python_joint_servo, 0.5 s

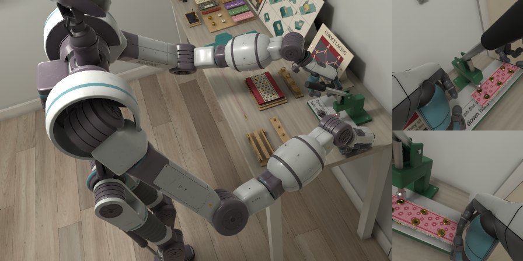R joints 39 17 -24 78 19 -63 26, 811 -153 16, 1 16 -99, 100 -4 0, 7, tips 24 38 133, 26 78 136, 9 54 93. L joints 49 22 -38 80 38 -64 15, 807 86 86, -5 -12 -99, -95 32 1, 8, tips 24 -38 133, 26 -79 135, 9 -54 93. Torso joints 558. Base. Camera 189 -1028 1293, 6 69 -72, 95 -26 -17
right.servo_j([0.683, 0.292, -0.419, 1.368, 0.338, -1.094, 0.451])
right.gripper.move(0.007)
right.move_thumb(0.024, 0.038, 0.133)
right.move_index(0.026, 0.078, 0.136)
right.move_middle(0.009, 0.054, 0.093)
left.servo_j([0.863, 0.390, -0.667, 1.398, 0.669, -1.122, 0.259])
left.gripper.move(0.008)
left.move_thumb(0.024, -0.038, 0.133)
left.move_index(0.026, -0.079, 0.135)
left.move_middle(0.009, -0.054, 0.093)
torso.move(0.558)
base.move(0.000, 0.000, 0.000)

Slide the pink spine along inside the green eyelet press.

right.servo_j([0.693, 0.237, -0.445, 1.358, 0.278, -1.107, 0.491])
right.gripper.move(0.008)
right.move_thumb(0.024, 0.039, 0.133)
right.move_index(0.026, 0.078, 0.135)
right.move_middle(0.008, 0.054, 0.093)
left.servo_j([0.864, 0.323, -0.684, 1.236, 0.676, -0.997, 0.179])
left.move_index(0.026, -0.078, 0.136)
